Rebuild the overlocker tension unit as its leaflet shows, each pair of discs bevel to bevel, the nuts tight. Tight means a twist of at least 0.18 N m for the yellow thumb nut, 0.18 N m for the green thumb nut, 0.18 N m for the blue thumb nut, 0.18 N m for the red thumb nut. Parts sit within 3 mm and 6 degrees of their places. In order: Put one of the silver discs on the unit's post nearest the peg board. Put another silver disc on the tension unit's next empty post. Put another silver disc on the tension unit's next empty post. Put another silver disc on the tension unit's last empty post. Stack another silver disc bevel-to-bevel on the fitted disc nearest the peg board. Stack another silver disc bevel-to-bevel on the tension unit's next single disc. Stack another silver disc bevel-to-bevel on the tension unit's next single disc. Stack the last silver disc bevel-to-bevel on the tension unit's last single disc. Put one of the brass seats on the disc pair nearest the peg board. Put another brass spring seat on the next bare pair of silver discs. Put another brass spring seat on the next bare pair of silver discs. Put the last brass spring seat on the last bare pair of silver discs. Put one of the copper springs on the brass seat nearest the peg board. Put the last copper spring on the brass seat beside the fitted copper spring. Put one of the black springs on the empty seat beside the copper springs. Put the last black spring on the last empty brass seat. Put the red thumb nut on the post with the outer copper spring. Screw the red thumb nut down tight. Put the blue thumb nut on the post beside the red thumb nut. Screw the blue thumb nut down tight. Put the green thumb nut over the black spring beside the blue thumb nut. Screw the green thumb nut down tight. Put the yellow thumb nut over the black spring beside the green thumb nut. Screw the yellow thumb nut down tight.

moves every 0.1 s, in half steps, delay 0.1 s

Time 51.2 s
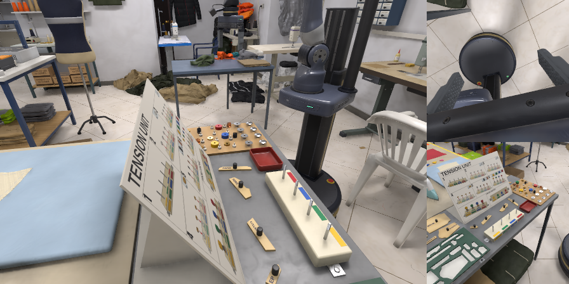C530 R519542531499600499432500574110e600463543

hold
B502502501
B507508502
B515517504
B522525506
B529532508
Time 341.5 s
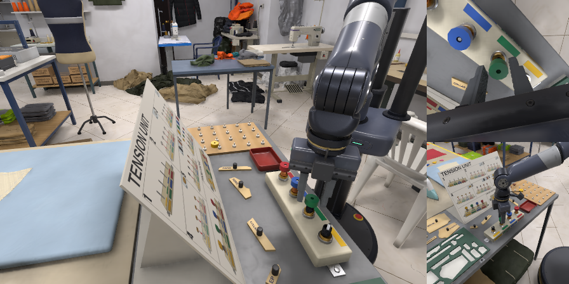C530 R551589339500600499594500465033e591491403

R500498504500454500500
R500498504500412500500
R500498502500394500500
R500498502500390500500
R502498502500392500500
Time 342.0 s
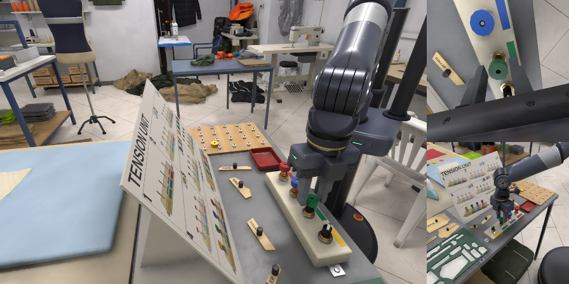C530 R551588339500600499596500528033e591491403

R502498502500392500500
R500498502500390500500
R500498502500390500500
R500500502500390500500
R500500502500392500500
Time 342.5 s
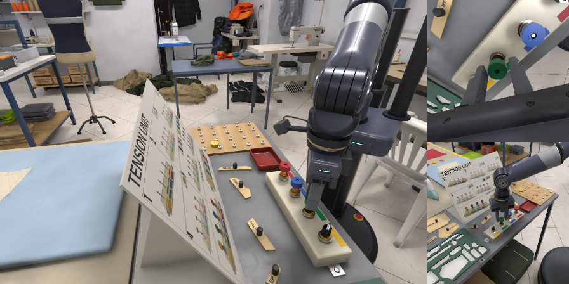C530 R551588339500600499525501597033e591491403

R500498504500392500500
R500498504500390500500
R502498502500390500500
R502498502500392500500
R500498502500390500500
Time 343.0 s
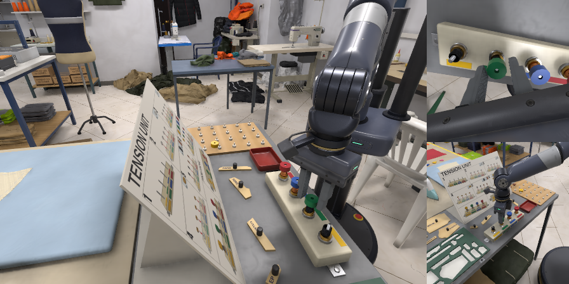C530 R551589339500600499430501572033e591491403

R500498502500390500500
R500498502500390500500
R500498502500392500500
R500498502500390500500
R502498504500390500500
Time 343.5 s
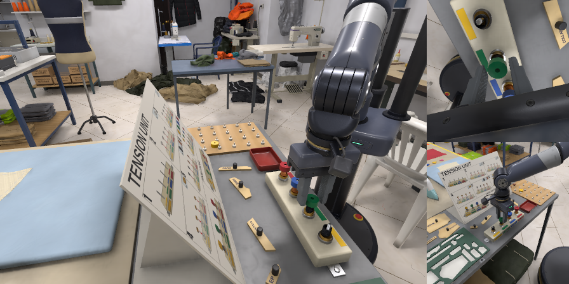C530 R551589339500600499403500478033e591491403

R502498504500390500500
R500498502498392500500
R500498502498392500500
R500498502500390502500
R500498502500390502500
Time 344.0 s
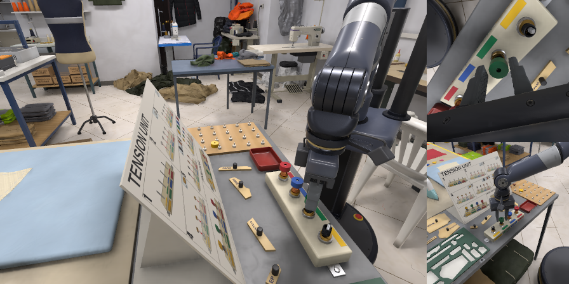C530 R551589339501600499469499405033e591491403

R500498502500390500500
R500498502500392500500
R500498502500398500500
R502498502500436500500
hold
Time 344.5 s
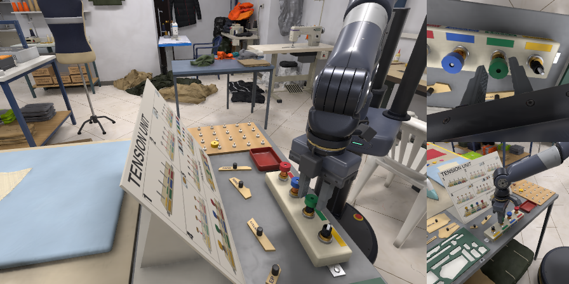C530 R551588339500600500561500421033e591492403

hold
R500498504498500500493
hold
R500498502500500500493
R498498504500500500493
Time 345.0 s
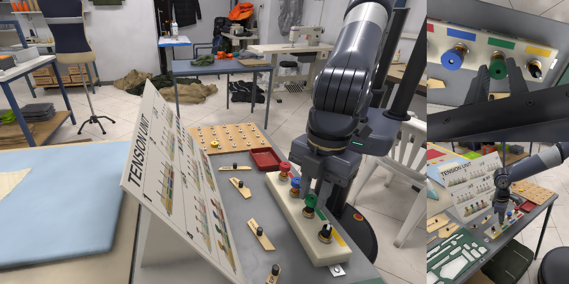C530 R551589339500600499564499423026e591491403

hold
R498498504500500500493
R498498504500500500504
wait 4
R498498504500546500500
R498498504500592500500
R498498504500610500500
R498498504500610500500
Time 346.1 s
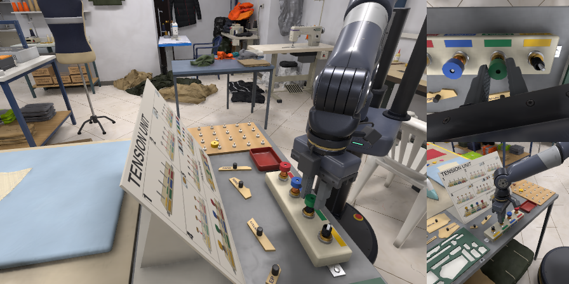C530 R551589339500600499536499407026e591491403

R498498504500612500500
R498498504500612500500
R498498506500612500500
R498498506500612500500
R498498506500612500500
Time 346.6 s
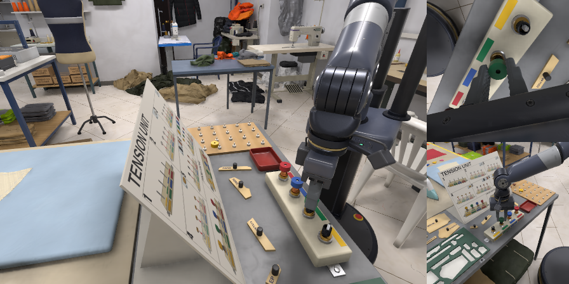C530 R551589339500600499439499421026e591491403

R498498506500612498500
R500498506500612498500
R500498506500612500500
R500498508500610500500
R500498508500610498500
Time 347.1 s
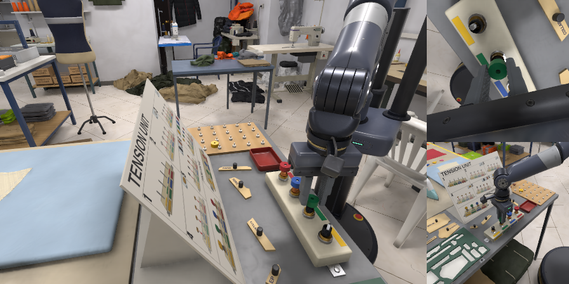C530 R551589339500600498401500512026e591491403

R500498508502614498500
R502498506502612498500
R502498506500612498500
R502498506500612498500
R502498506500614498500
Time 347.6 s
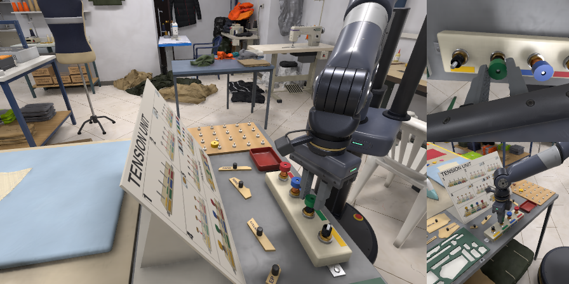C530 R551589339499600499458501591026e591491403

R502498506500612498500
R502498506500610498500
R502498504500612498500
R502498504500612498500
R502498504500612500500
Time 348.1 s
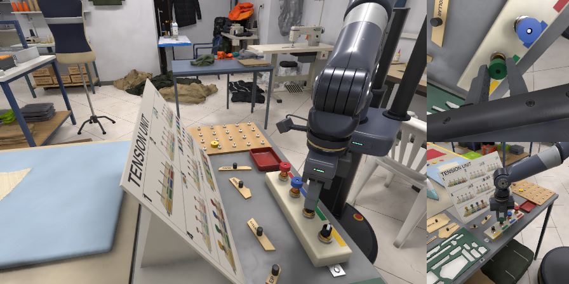C530 R551589339500600499557501582026e591491403

R502498504500610500500
R502498504500610500500
R500498504500610500500
R500498504498604500510
R500498502498566500507
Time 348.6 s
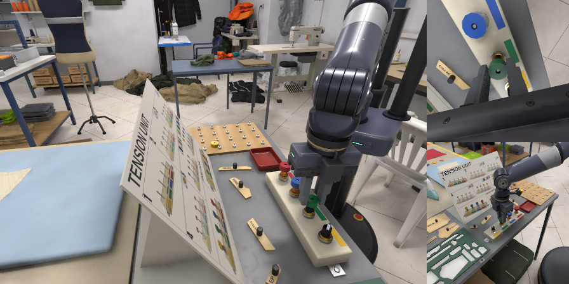C530 R551589339500600499600500494026e591491403

R500498502500524500500
hold
R500498502500492500500
R500498504500454500500
R500498504500414500500
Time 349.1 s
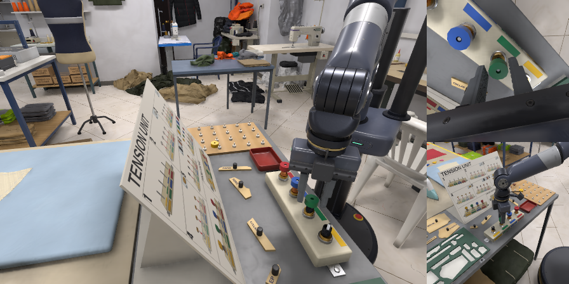C530 R551589339500600499594500467033e591491403

R502498502500394500500
R502498502500390500500
R500498502500390500500
R500498502500390500500
R500500502500390500500
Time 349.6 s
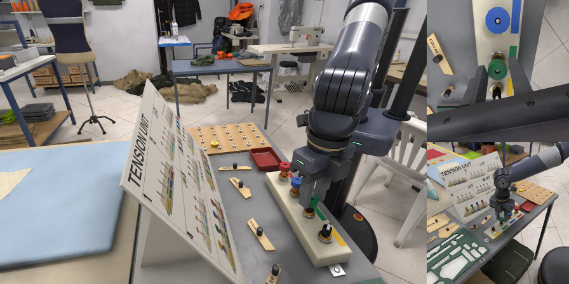C530 R551589339500600499583501555033e591491403

R500500502500390500500
R500498502500390500500
R500498502500388500500
R502498502500390500500
R502498504500392500500
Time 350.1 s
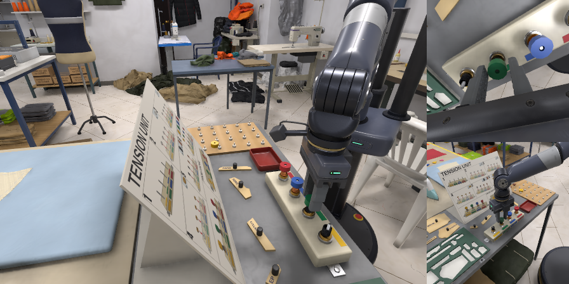C530 R551589339500600499495501600033e591492403

R500498504500390500500
R500498502500390500500
R500498502500390500500
R500498502500390500500
R500498502500390500500
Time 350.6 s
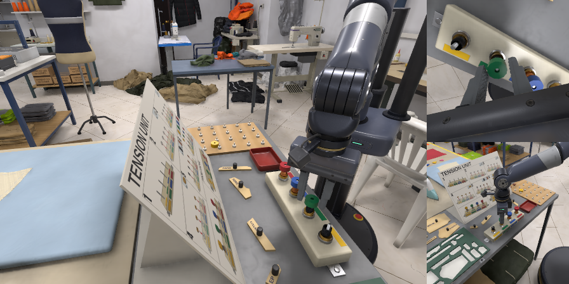C530 R551589339500600499412500547033e591491403

R500498502500390500500
R502498502500390500500
R502498502500390500500
R500498504498390500500
R500498504498392500500
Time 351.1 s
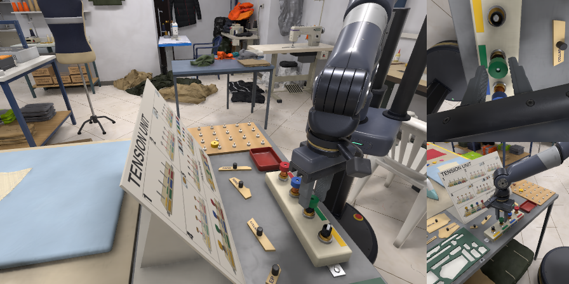C530 R551589339500600499414500449033e591492403

R500498502500390502500
R500498502500388502500
R500498502500388500500
R500498502500390500500
R500500502500392500500
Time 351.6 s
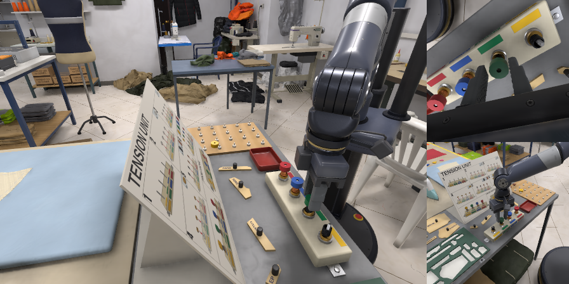C530 R551589339500600499500499400033e591491403

R502500502500398500500
R500498502500436500500
hold
R500498504498496500500
R502498504498500500493
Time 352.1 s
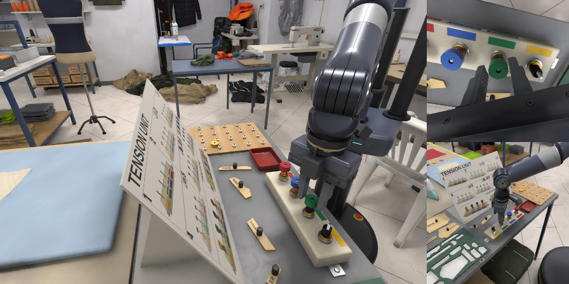C530 R551589339500600500563500423033e591492403

hold
hold
R498498504500500500493
hold
hold
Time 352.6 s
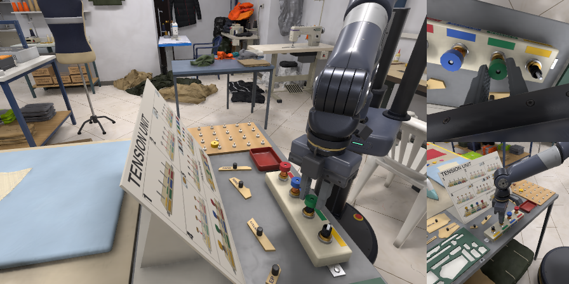C530 R551589339500600499564499423026e591491403

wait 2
R498498504500546500500
R498498504500592500500
R498498504500610500500
R498498504500610500500
R498498504500610500500
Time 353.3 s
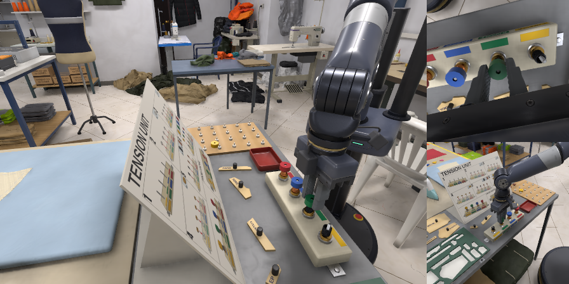C530 R551589339500600499516499401025e591491403

R498498504500612500500
R498498506500614498500
R498498506500612498500
R498498506500610500500
R498498506502610500500
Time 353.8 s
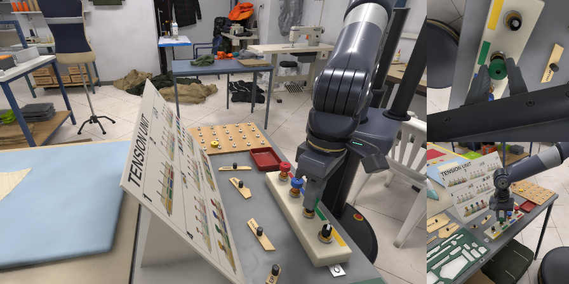C530 R551589339500600499423499436025e591491403

R500498508502612500500
R500498508500612500500
R500498508500610498500
R500498508502612498500
R500498508502612498500
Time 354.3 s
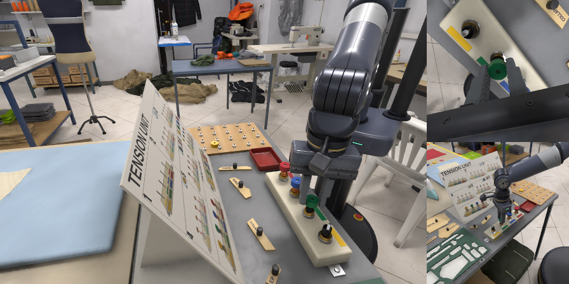C530 R551589339500600498405500531025e591491403

R502498506502610498500
R502498506500612498500
R502498506500612498500
R502498506500612498500
R502498506500612498500
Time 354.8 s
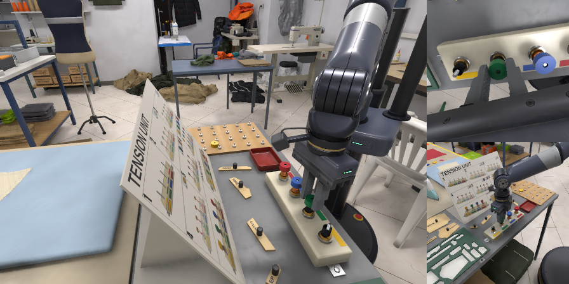C530 R551589339499600499478501598025e591491403

R502498506500612498500
R502498504500610498500
R502498504500612498500
R502498504500612500500
R502498504500612500500
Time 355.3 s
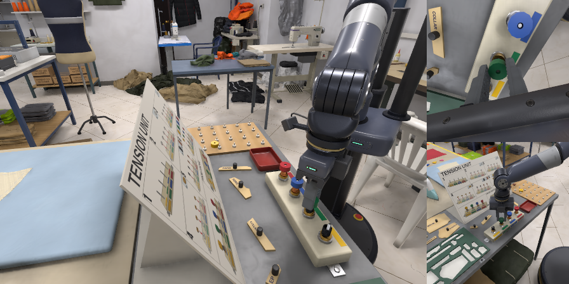C530 R551589339500600499572501569025e591492403

R502498504500610500500
R502498502500610500500
R500498502500602500510
R500498502500564500508
hold
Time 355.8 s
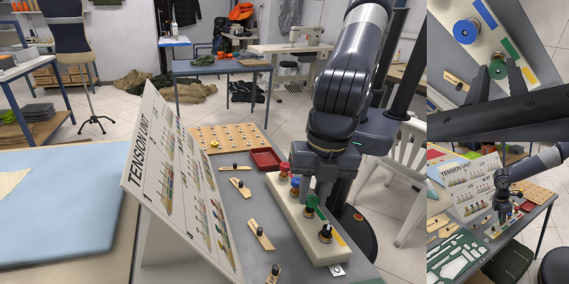C530 R551589339500600499597500475031e591491403

hold
R500498504500492500500
R500498504500454500500
R500498502500414500500
R500498502498394500500
